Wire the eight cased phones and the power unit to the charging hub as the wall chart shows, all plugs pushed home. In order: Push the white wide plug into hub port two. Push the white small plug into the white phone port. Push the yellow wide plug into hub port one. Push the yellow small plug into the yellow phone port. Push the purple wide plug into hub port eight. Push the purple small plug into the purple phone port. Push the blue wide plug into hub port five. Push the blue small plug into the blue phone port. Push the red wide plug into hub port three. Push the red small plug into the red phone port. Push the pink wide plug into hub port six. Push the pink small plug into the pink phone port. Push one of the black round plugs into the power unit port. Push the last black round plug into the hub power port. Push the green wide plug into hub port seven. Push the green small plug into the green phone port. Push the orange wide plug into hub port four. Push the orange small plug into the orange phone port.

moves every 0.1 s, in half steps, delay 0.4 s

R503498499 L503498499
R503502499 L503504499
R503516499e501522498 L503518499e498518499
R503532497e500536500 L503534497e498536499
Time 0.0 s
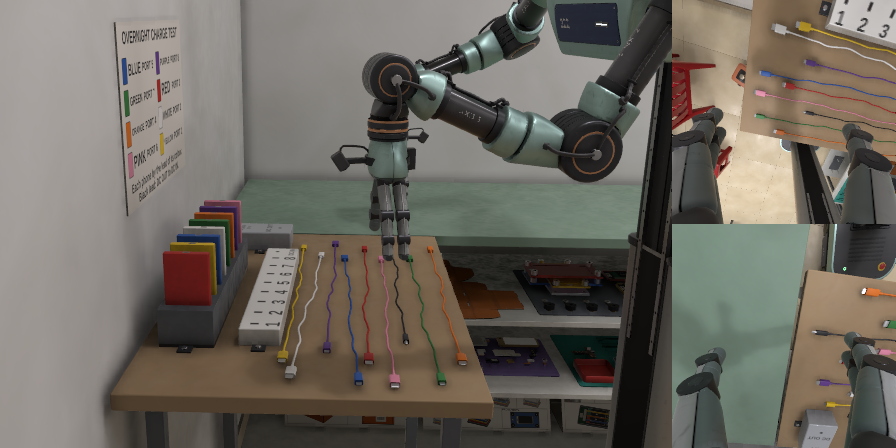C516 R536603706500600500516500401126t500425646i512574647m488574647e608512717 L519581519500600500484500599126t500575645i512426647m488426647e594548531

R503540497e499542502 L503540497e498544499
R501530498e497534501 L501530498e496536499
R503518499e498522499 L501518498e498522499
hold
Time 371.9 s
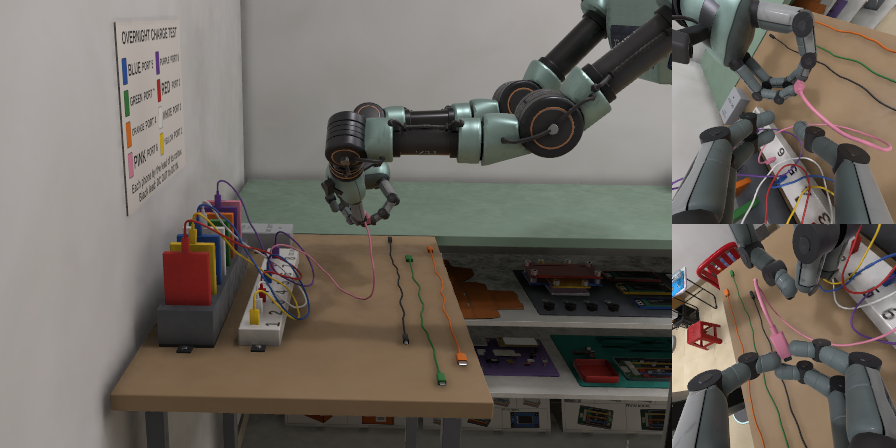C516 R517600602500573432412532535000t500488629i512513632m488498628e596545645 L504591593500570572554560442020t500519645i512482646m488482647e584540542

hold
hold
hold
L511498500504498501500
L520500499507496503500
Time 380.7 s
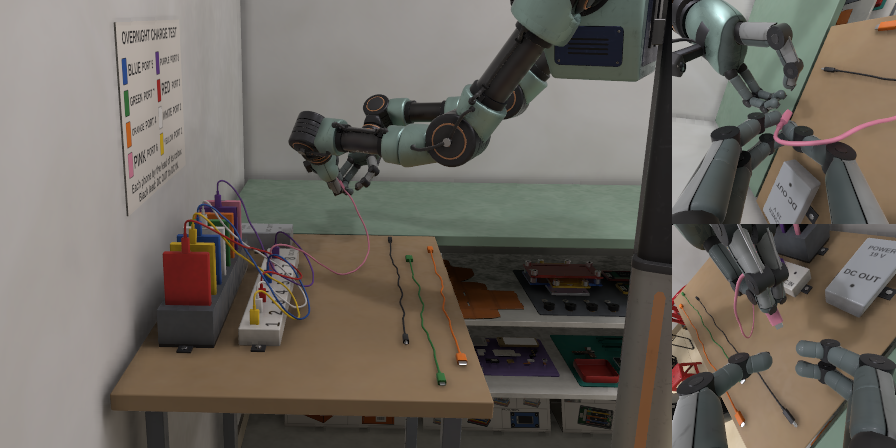C516 R509602678470570435434534567022t500480630i512520630m488519630e598546682 L500595667522560576532569436000t500506644i512489647m488501644e556553582

R534506511516480525500 L453468450475482510500
R536506512516478525500 L453470450475482510500
R537504510517478524500 L453470450477482510500
R538502508517478524500 L453470450477482508500
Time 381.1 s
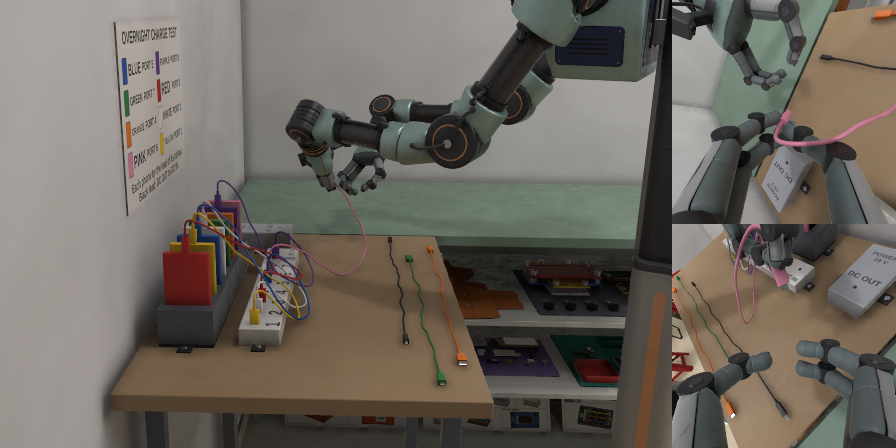C516 R513603679469571437425522563022t500480630i512520630m488519630e602549681 L494591661514568572535565432000t500506644i512489647m488501644e556554581

R538502506517478522500 L451470449477480510500
R541502505517476522500 L451470449477480510500
R542500503517476522500 L451472449475482510500
R540498501515476521500 L453470450475482510500
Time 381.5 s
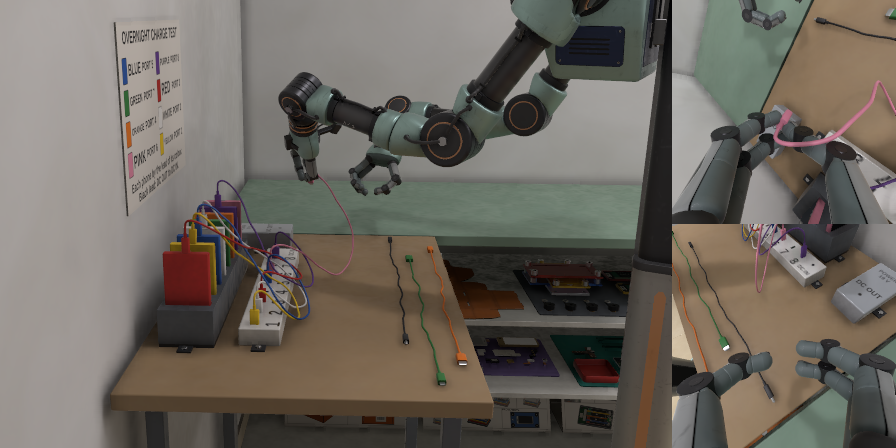C516 R520604682465573441414500551022t500480630i512520630m488519630e611555680 L482586650500580560540555427000t500506644i512489647m488501644e553553578

R540496501518476520500 L453470450477482510500t500486493i500515493m500507496
R540494501518476520500 L450472453477482510500t500488494i500514494m500506497
R541494499518476520500 L445484464483486506500
R542492497518474520500 L440494477488490504500t500486493i500515494m500507497
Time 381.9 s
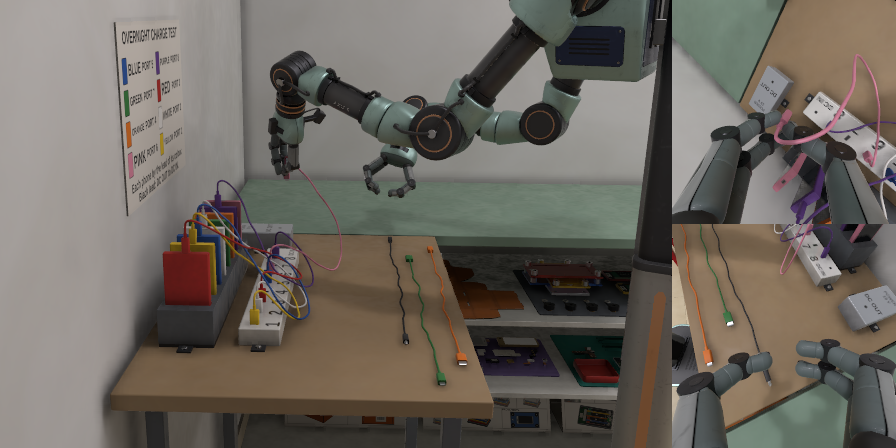C516 R529605683463575445408479534022t500480630i512520630m488519630e620560678 L471580638486589543547544424000t500506644i512489647m488501644e548550578

R543490495518474520500 L434506487t500488494i500514494m500505497
R542490493517474517500 L432514497t500485492i500517493m500508496
R542488491517474517500 L438516499t500482490i500519491m500510494
R542488493517474517500 L447518499501500503500t500479488i500522490m500512493
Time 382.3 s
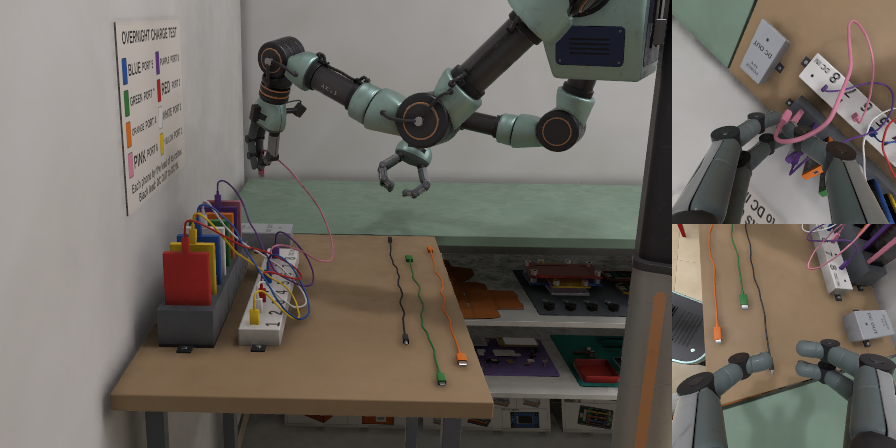C516 R537604683461577449408462513022t500480630i512520630m488519630e629563676 L459576629477593528554536424000t500506644i512489647m488501644e542545579

R534488494514480514500 L466516500t500477486i500524488m500514492
R526490495511486511500 L487514499t500474483i500526486m500516490
R514494497506492507500 L500508500t500474482i500528485m500517489
Lt500479487i500524488m500513493
